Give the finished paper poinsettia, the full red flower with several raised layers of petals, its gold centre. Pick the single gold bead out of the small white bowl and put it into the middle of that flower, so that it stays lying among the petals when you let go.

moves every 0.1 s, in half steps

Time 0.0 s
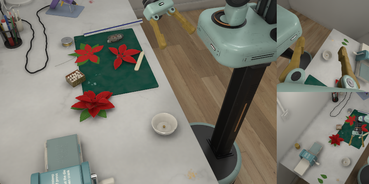C546 R530621423553554434420505440100e539558460

hold
R500506500
R500520500e500518500
R500536500e500536500
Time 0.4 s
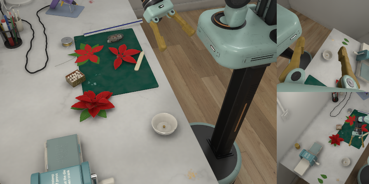C546 R530623423553554434420505440100e539560460

R500544500e500544500
R500544500e498544500
R500540500e502540500
R500526500e504530499
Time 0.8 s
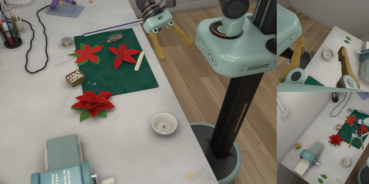C546 R530633423553554434420506440100e539569460

hold
hold
hold
hold
hold
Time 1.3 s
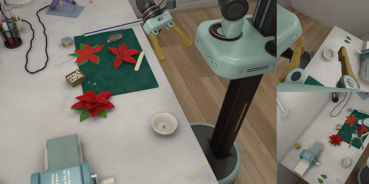C546 R530634423553554434420505440100e539571460

R494528483504504501500
R489558466507508503490
R484576454507510503500
R481584449505514503472
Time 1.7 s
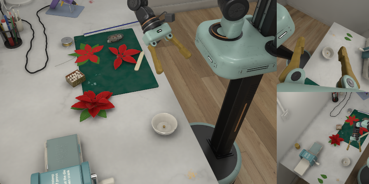C546 R528644416550556434418507444100e535575457

R483588448504516501500
R484590452505516503468
R485588456508518507500
R485586460515518511480
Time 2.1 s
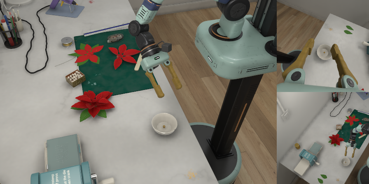C546 R525663406542559431412508453051e528585451

R487574468524516515500
R489560478528514519491
R493550485531514520500
R493546487530514518500
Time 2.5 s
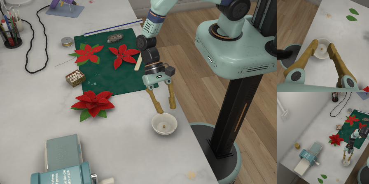C546 R523677400527576440407505464030e530587443

R496544491530512516500
R496540493530512516500
R497532496526510515500
R498524498521508512500
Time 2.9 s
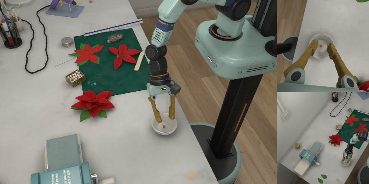C546 R522685398514589456404501472030e533587435

R498512500511506506500
R500504500
R500500500
hold
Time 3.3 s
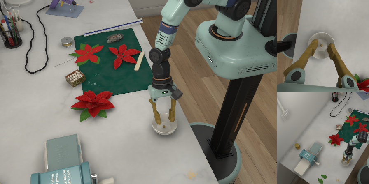C546 R522687398510591460403500475030e534587433

R500500500502500500493
R500506500511506502500
R500514502521510504485
R500518502527514502500
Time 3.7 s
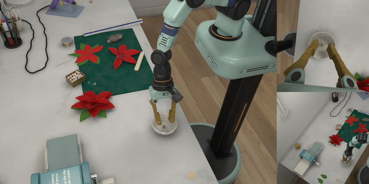C546 R522689398508594467402501479020e536587430

R500520502528516504500
R500522500528516504500
R500522500528516504500
R498522502521514504500
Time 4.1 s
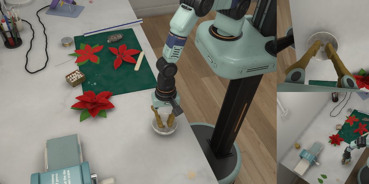C546 R523693398503599487401501490015e539591424

R498522502513510503500
R498520502507504503500
R498516500
R500510500
